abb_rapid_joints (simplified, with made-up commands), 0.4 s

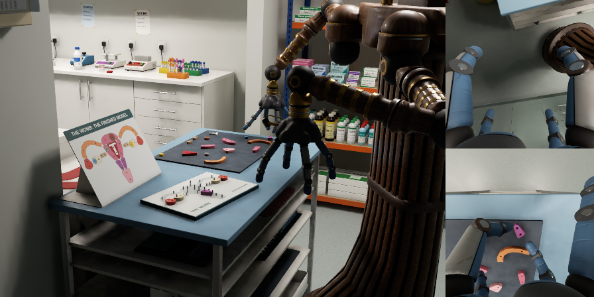R joints 107 113 -138 111 101 -39 -112, 237 -747 66, 0 0 -100, -18 98 0, 48, tips 0 -34 179, 146 0 158, 0 33 178, -144 0 159. L joints 86 77 -83 130 84 -103 132, 479 430 234, 0 0 -100, -2 -100 0, 195, tips 0 110 179, 110 0 179, 0 -110 179, -110 0 179. Torso joints 402. Base. Camera 963 1904 774, -17 -94 -29, -98 17 1
T_ROB_R: MoveAbsJ [106.9,112.8,-137.8,110.9,101.3,-39.1,-112.1], v10, fine, tool0;
T_ROB_R: g_MoveTo 47.7;
T_ROB_R: Set_thumb [0.0,-34.0,179.2];
T_ROB_R: Set_index [146.0,0.0,157.6];
T_ROB_R: Set_middle [0.0,33.3,178.4];
T_ROB_R: Set_ring [-144.2,0.0,159.3];
T_ROB_L: MoveAbsJ [85.8,77.4,-83.2,130.1,84.4,-103.2,131.9], v10, fine, tool0;
T_ROB_L: g_MoveTo 195.4;
T_ROB_L: Set_thumb [0.0,109.7,178.8];
T_ROB_L: Set_index [109.8,0.0,178.8];
T_ROB_L: Set_middle [0.0,-109.7,178.8];
T_ROB_L: Set_ring [-109.8,0.0,178.8];
Set_torso [402.1];
Set_base [0.0,0.0,0.0];

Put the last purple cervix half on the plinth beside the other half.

T_ROB_R: MoveAbsJ [105.1,110.5,-139.9,109.8,98.4,-37.7,-105.7], v80, fine, tool0;
T_ROB_R: Set_thumb [0.0,-33.6,178.7];
T_ROB_R: Set_index [146.0,0.0,157.7];
T_ROB_R: Set_middle [-0.1,33.4,178.4];
T_ROB_R: Set_ring [-145.9,0.0,157.6];
